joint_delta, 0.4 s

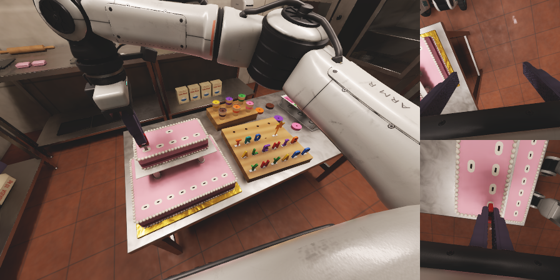R joints 104 -7 -87 64 102 -97 -26, 454 96 270, 0 1 -100, -99 -14 0, 8. L joints 119 74 -94 102 103 -112 30, 392 412 320, 0 1 -100, 0 100 1, 128. Torso joints 391. Base. Head -15 48. Camera 146 -20 558, 65 -17 -74, -26 -97 0

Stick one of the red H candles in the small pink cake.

R494504475512505526503499 L501499500499500499500500 B500500500 E499500
